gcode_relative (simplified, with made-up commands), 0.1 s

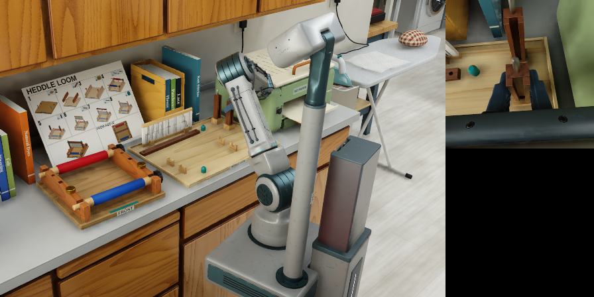R 526 -457 93, 70 -16 -69, -21 -98 0, 21. Base. Camera -546 1293 1017, 47 -75 -47, -83 -55 5

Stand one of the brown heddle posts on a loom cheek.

G91 G1 X0.0 Y-0.1 Z12.9 A0.0 B0.0 C0.0 S0.4
